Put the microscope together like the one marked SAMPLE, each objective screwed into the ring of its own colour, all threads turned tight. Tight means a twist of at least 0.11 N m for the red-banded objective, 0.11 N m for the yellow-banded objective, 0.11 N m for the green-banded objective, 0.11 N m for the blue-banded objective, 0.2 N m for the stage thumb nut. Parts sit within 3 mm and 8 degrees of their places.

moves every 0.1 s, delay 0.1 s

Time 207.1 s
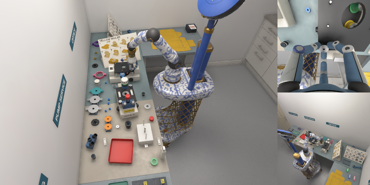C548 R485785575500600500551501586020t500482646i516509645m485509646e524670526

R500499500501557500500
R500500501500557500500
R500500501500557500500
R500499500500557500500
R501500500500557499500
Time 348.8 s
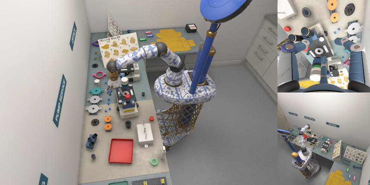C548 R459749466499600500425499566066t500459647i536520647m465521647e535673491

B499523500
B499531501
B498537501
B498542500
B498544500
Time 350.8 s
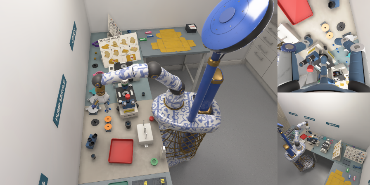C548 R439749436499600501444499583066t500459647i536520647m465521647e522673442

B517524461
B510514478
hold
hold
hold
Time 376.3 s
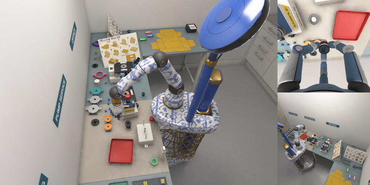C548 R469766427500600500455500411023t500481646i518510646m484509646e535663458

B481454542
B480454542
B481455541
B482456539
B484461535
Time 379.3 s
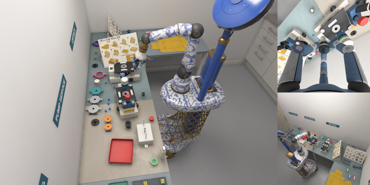C548 R500729525474596497416476452023t500481646i518510646m484509646e596653515

R517484560495517505500
R519486560495517505500
R521488558495517505500e509502505
R523490559494517505500
R522494558494517505500
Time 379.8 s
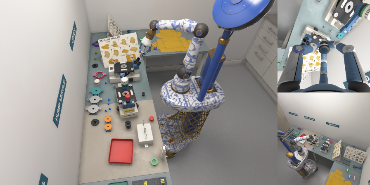C548 R510721557463593496409463484023t500481646i518510646m484509646e602654517

R521500559493518505500
R518508557492519505500
R509523552491520505500
R499539542490519505500
R489551523491517505500
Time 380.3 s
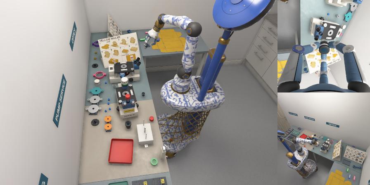C548 R518727587453588495414455522023t500481646i518510646m484509646e575654518

R486558506493515504500
R487556493496510502500
R487550486498505501500
R490536487
R495522491
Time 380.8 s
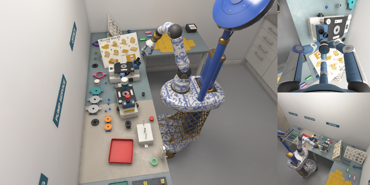C548 R511755588447585496422454542023t500481646i518510646m484509646e558659522

R497513493
R497510494i479488487m519489489
R498506497
R500502499
hold
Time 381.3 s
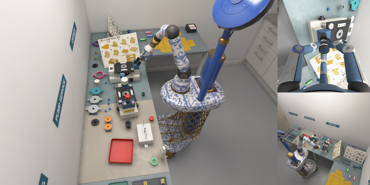C548 R510761585447585497422453542023t500481646i518510646m483509646e556660523

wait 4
R499500500
hold
hold
hold
R499502498
R497505497501500499500
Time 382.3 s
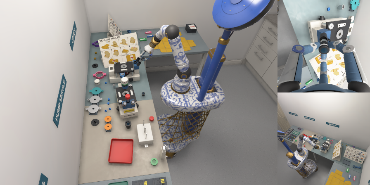C548 R510761585448585496422454542023t500481646i518510646m483509646e556660523

R496506498
R496507499
R496507500
R496507500
R497505500
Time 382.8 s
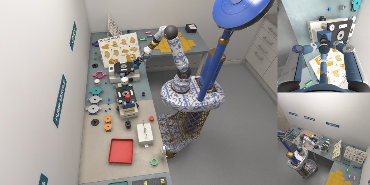C548 R507765584448586497422454542023t500481646i518510646m483509646e553662523

hold
hold
hold
R496506499t500515493m520491489
R493512499501501499500
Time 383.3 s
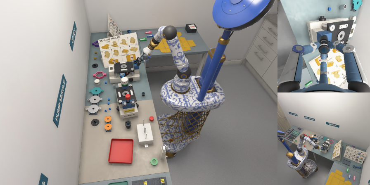C548 R506767584448586497422454541023t500481646i518510646m483509646e552662524

R494510499
R498503499500500500500
hold
hold
Rt500508497i489494495m510495496
Rt500501500i499500500m501500500
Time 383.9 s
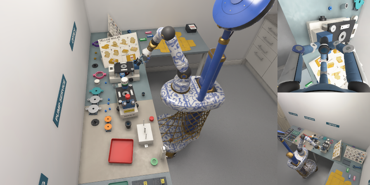C548 R505769584449586498422454542024t500481646i518511646m483510647e550663524

Rt500499500i501500500m499500500
Rt500498500i501501500m499501500
Rt500498500i501501500m499501500
Rt500498500i502501500m498501500
Rt500493500i505503500m493504500
Rt500494500m494503500
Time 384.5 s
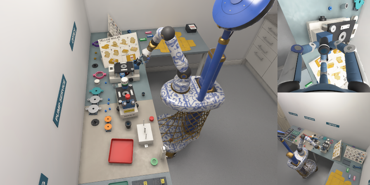C548 R505769584449586498422454542030t500477647i521512646m481511647e550663524

R500500500i503501500
hold
hold
hold
R507488500t500499500i501501500m499501500
R514477497501499500500
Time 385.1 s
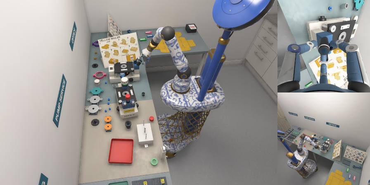C548 R506768584449586498422454542041t500472647i524514646m475514647e552662523

R518478480502496498500e535482481
R517486462504493495500
R510501448506488491500
R504515442508483487500
R498524440509479485500
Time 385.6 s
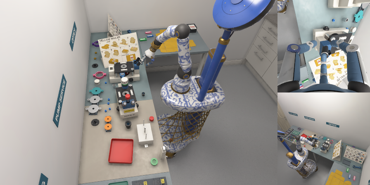C548 R513763567457590499413459527042t500471647i525515646m474515647e571655515

R496528440508477483500
R496531444507476483500
R496534446506476483500
R496539450504477485500
R497544456502480487500e449522468
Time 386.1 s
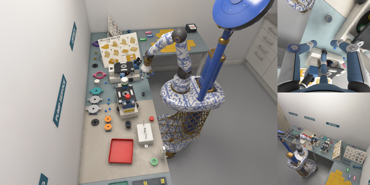C548 R512781535487599500402487482042t500471647i525515646m474515647e565656506

R498545468500486491500
R499542480499492495500
R500530491499497498500
R499518497
R499508499
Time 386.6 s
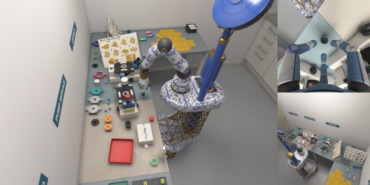C548 R511802523500600501407500464042t500471647i525515646m474515647e541668496

hold
hold
hold
R500509501
R500519500
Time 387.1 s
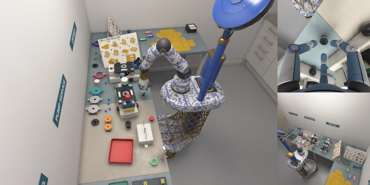C548 R511804523499600500407499464042t500471647i525515646m474515647e539669497

R499522500
R500520500
R500516500
R500512500
R500506500
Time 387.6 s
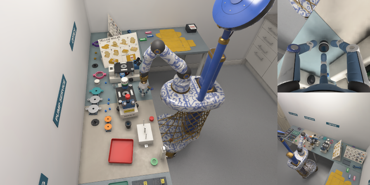C548 R511814523499600500407499464042t500471647i525515646m474515647e531675503

hold
hold
Rt500503500i498499500m503498500
Rt500505500i496498500m505497500
Rt500505500
R500500500t500505500i496498500m505497500
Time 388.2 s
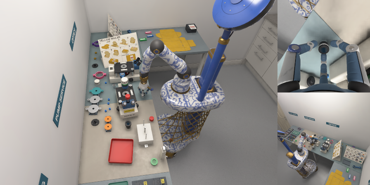C548 R511815523499600500407499464036t500475647i523514646m477513647e531675503

Rt500505500i496498500m505497500
Rt500505500i496498500m505497500
Rt500505500i496497500m505497500
Rt500500499i496497500m501499499
Rt500506497i493496497m509495496
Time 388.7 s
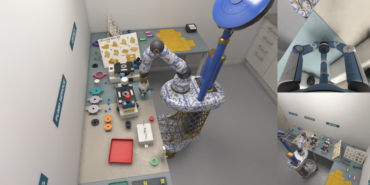C548 R511815523499600500407499464026t500480647i519511647m482511648e531675503

Rt500513494i486492492m516490491
hold
hold
R500490501
R500479503
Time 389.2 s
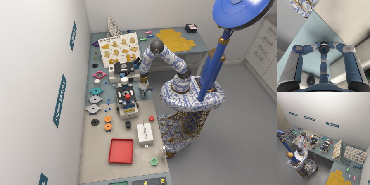C548 R511813523499600500407499464024t500481646i517510646m483510647e532675503

R502467509500501501500
R503460518500504502500t500513494i485491492m518490490e531478493
R504456529499508504500t500515493i483490491m520489489
R505456536499511506500t500516492i482489489m521487487
R506458541498514507500
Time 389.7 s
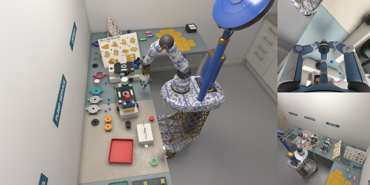C548 R512792534492600499404492474023t500481646i518510646m483510647e550662503

R506459544497516508500
R506461545497518510500
R506462547496519511500
R506464546495518510500
R505465547494518510500
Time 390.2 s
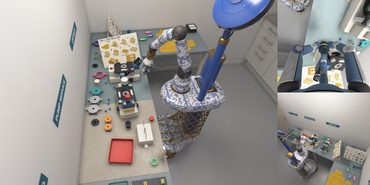C548 R515770559474596497404474507023t500481646i517510646m483510647e569655514

R506466549493519510500
R505467550493518510500
R502470551493516510500e481506511
R498475551493514509500
R490487551494511507500i482490490
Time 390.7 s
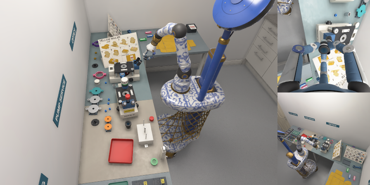C548 R517753586455589495417461541023t500481646i517510646m483510647e563657521

R484501547495509505500
R482514531497506503500
R483521514
R488518503
R492513500
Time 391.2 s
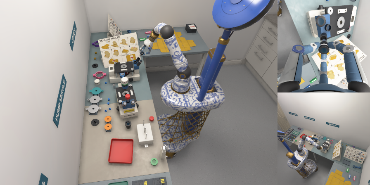C548 R509759600451587494423460550023t500481646i517510646m483510647e548667532

R496507499t500513494i484492492m518489490
Rt500511495i487494494m515490492
hold
hold
R499502500501501500500
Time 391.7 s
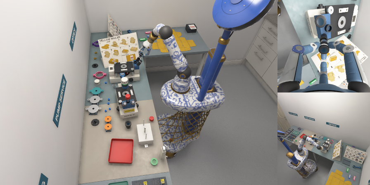C548 R508760600451587495423459550023t500481646i517511646m483510647e547667533

R498505499502501500500
R497507499
R497507500
R496507500
R496507499
